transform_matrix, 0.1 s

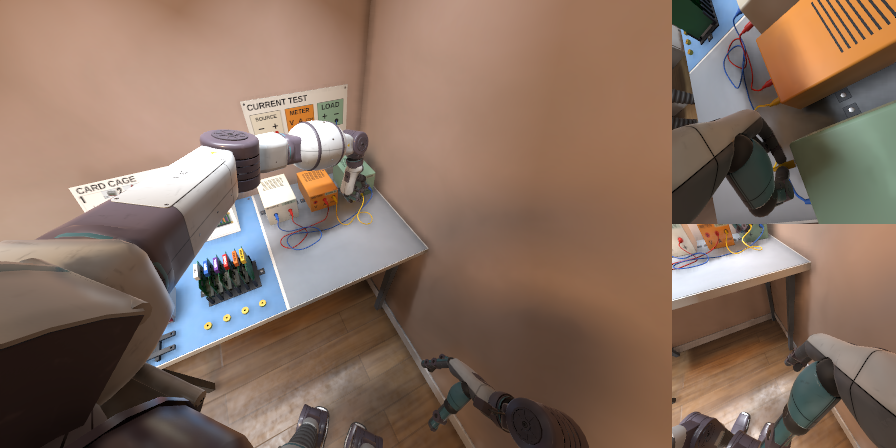R 231 -201 -22, -35 45 -82, 93 4 -37, 119, tips 21 -14 152, 30 130 154, 6 130 154. L 831 149 63, 37 -50 -78, 73 -37 58, 0, tips 24 -43 133, 27 -69 136, 9 -56 79. Base. Head 19 49. Camera 101 24 723, 62 21 -76, 32 -95 0
right matrix: 0.128 0.929 -0.347 0.231 0.892 0.045 0.450 -0.201 0.433 -0.367 -0.823 -0.022; gripper: 0.119; thumb: 0.021 -0.014 0.152; index: 0.030 0.130 0.154; middle: 0.006 0.130 0.154
left matrix: 0.577 0.729 0.369 0.831 0.784 -0.365 -0.503 0.149 -0.231 0.579 -0.782 0.063; gripper: 0.000; thumb: 0.024 -0.043 0.133; index: 0.027 -0.069 0.136; middle: 0.009 -0.056 0.079
base: 0.000 0.000 0.000
head: 0.323 0.860

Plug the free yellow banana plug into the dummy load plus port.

right matrix: 0.128 0.929 -0.346 0.231 0.892 0.045 0.450 -0.201 0.434 -0.367 -0.823 -0.022; middle: 0.006 0.130 0.155
left matrix: 0.576 0.728 0.372 0.837 0.784 -0.365 -0.502 0.155 -0.229 0.581 -0.781 0.063; thumb: 0.025 -0.049 0.131; index: 0.028 -0.063 0.133
